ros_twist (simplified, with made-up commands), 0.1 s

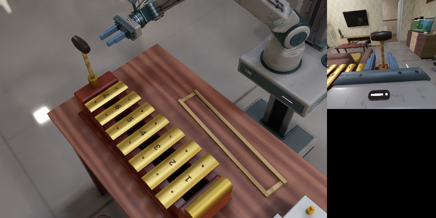R 616 -385 1160, 100 0 -5, 0 -100 1, 34. Camera 1000 480 1970, -34 -49 -81, -76 64 -7

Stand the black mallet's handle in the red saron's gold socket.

twist: {linear: {x: -0.006, y: -0.001, z: 0.002}, angular: {x: 0.00, y: 0.00, z: 0.00}}
gripper: {position: 0.034}
